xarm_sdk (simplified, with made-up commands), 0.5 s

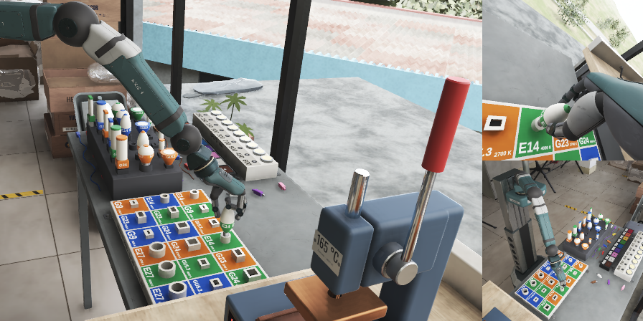R 683 -357 117, 3 0 -100, 84 -54 2, 23, tips 15 20 125, 17 72 125, 6 45 69. Base. Camera 187 -1330 787, 42 80 -42, 90 -43 10
arm.set_servo_cartesian([683.2, -356.8, 116.8, 178.7, -1.1, 57.6])
arm.set_gripper_position(205)
arm.move_thumb(14.9, 19.9, 124.7)
arm.move_index(16.8, 71.5, 125.3)
arm.move_middle(6.4, 44.6, 69.3)
base.move(0.0, 0.0, 0.0)

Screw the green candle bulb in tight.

arm.set_servo_cartesian([682.9, -357.0, 116.5, 178.7, -1.1, 57.5])
arm.set_gripper_position(0)
arm.move_thumb(3.4, 37.8, 124.0)
arm.move_index(28.9, 53.5, 123.0)
arm.move_middle(6.3, 44.5, 69.0)
